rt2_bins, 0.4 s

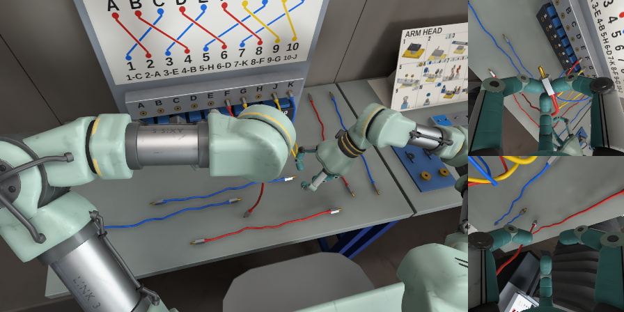R 412 -129 1021, 7 45 -89, -93 -30 -23, 42, tips 0 -29 132, 25 14 133, -25 14 133. L 423 112 1223, 61 14 -78, 79 -1 62, 14, tips 0 17 133, 12 -7 132, -11 -7 131. Base. Camera 74 168 1698, 55 -16 -82, -23 -97 3

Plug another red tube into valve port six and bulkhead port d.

0 128 166 118 128 128 128 180 128 128 128 128 128 128 128 128 128 132 179 120 127 149 127 254 128 128 128 128 128 128 128 128 128 128 128 128
